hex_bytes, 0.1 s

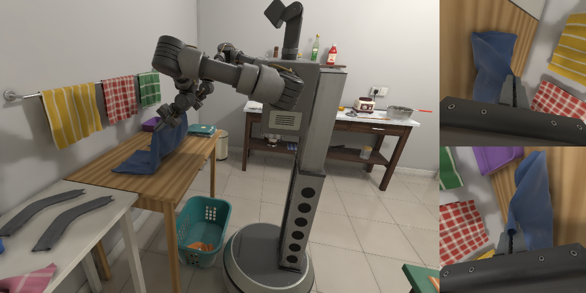R -217 362 1296, -70 69 17, 67 72 -16, 3. L -294 363 974, -70 70 17, -68 -72 16, 3. Base. Camera 714, 1 42 91, 100 -2 0

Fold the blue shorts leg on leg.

800800800800800800FF7800800800800800800FF0800800800
